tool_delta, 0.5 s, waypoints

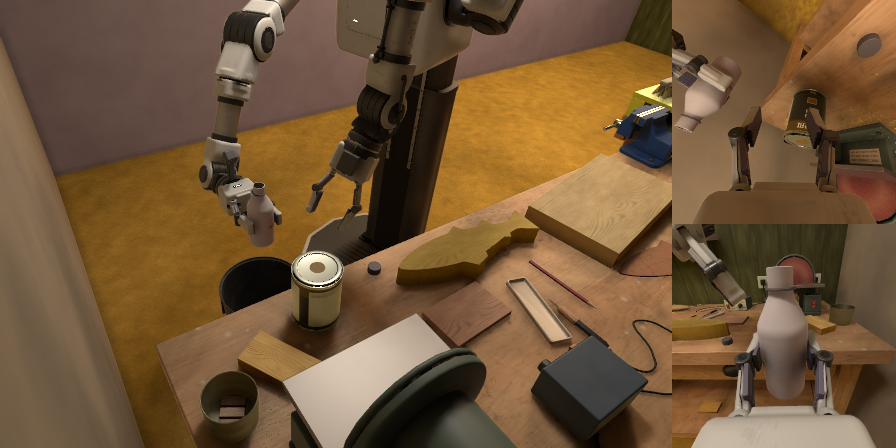R -111 594 722, 57 -9 -82, -82 0 -57, 48. L 16 548 694, -38 86 -33, 87 21 -45, 58. Camera 1483, 3 63 77, 100 -5 0

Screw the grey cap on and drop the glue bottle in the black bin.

R500500500500500500492 L526549512477525431493
